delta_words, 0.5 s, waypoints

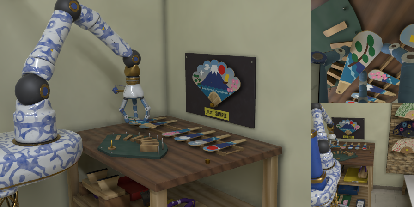R -97 390 1693, 1 100 1, 85 -2 53, 71, tips 0 -36 146, 40 26 147, -39 25 147. Base. Camera 473, -1 19 98, 100 3 0

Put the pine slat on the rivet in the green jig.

R left 37 down 12 near 25 tipaway 1 cw 39 tipleft 1 close 15t500505499i499497500m500498500 B500500500
